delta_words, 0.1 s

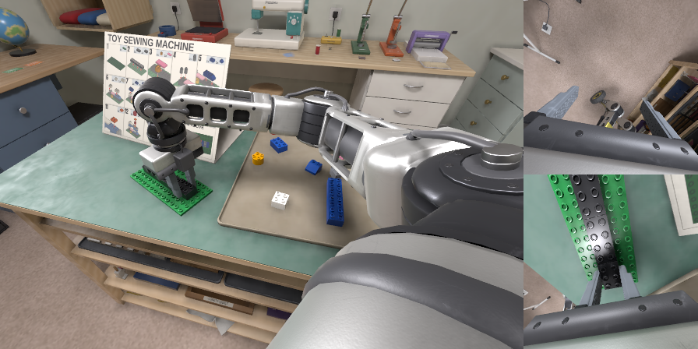R -179 377 376, 0 100 0, 61 0 79, 30. L -512 284 -250, 0 100 0, -5 0 100, 110. Base. Head -47 42. Camera 407, 0 67 74, 100 0 0

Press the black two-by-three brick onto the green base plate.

R down 5 close 10 B500500500
